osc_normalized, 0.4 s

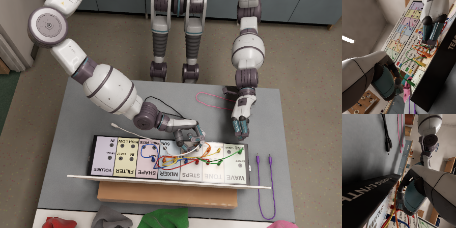R 680 109 79, 73 57 -39, -61 79 1, 0, tips 23 44 133, 27 68 136, 9 56 78. L 644 282 122, 79 25 -56, -61 41 -68, 0, tips 24 -46 133, 27 -71 135, 9 -54 93. Base. Camera 1063 -10 1194, -43 0 -90, -5 100 3

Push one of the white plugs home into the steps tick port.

[0.003, -0.001, -0.025, 0.000, 0.000, 0.000, 1.00, 0.000, 0.027, -0.018, 0.006, -0.025, -0.018, 0.000, 0.000, 0.007, 0.000, 0.000, 0.000, 0.000, 0.000, 0.000, 1.00, 0.000, 0.000, 0.000, 0.000, 0.000, 0.000, 0.000, 0.000, 0.000, 0.000, 0.000, 0.000]
